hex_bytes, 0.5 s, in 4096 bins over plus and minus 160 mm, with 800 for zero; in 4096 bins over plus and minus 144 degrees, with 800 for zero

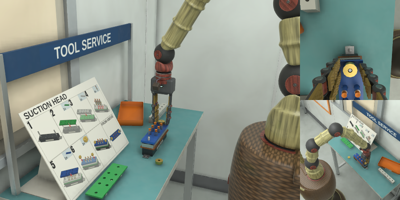R 62 520 1221, 0 100 -1, 94 0 -33, 38. Base. Camera 605, 1 34 94, 100 -3 0

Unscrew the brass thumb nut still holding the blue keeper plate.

7F17F8800800800800DCE800800800
